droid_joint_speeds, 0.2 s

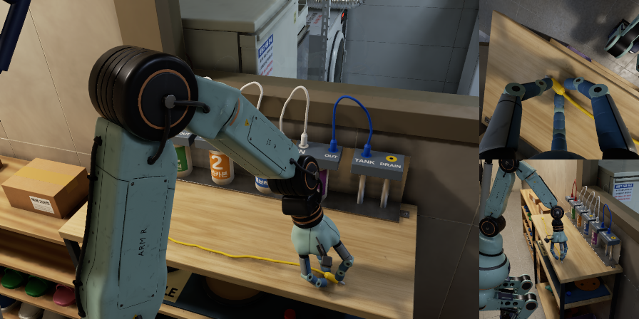R joints 28 2 127 -19 32 -99, 317 -241 19, -1 -32 -95, 4 95 -32, 21, tips 0 -20 146, 16 9 147, -15 9 147. Torso joints 53. Base. Camera -277 -303 718, 76 31 -57, 34 -94 -5

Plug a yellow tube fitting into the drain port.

[0.02, 0.01, -0.01, 0.01, 0.00, -0.02, 0.89, 0.000, -0.009, -0.001, -0.013, -0.011, 0.001, 0.013, -0.011, 0.001, 0.000, 0.000, 0.000, 0.00]
